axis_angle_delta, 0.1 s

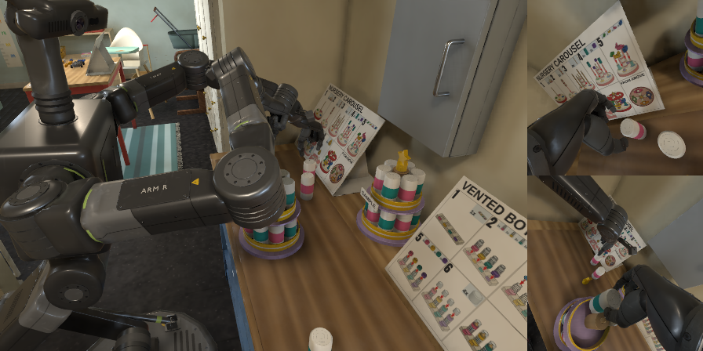R 465 47 305, 0 0 -100, 87 50 0, 21, tips 15 21 124, 15 71 125, 6 45 62, -10 42 56, -22 42 51. L 666 234 148, 0 -1 -100, -94 -34 0, 37, tips 15 -11 124, 15 -82 125, 6 -44 74, -10 -40 66, -22 -39 59. Base. Camera 277 -700 675, 20 82 -53, 97 -24 -2

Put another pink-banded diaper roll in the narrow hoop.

right position: 0.0 -0.1 -0.6; gripper: 0.6; thumb: 0.1 1.4 -0.3; index: 0.2 -1.3 -0.3; middle: 0.0 0.0 0.0; ring: 0.0 0.0 0.0; little: 0.1 -0.1 0.0
left position: 0.1 0.0 -0.6; gripper: 3.7; thumb: 0.0 0.0 0.0; middle: 0.0 0.0 0.0; little: 0.0 0.0 0.0
base: 0.0 0.0 0.0
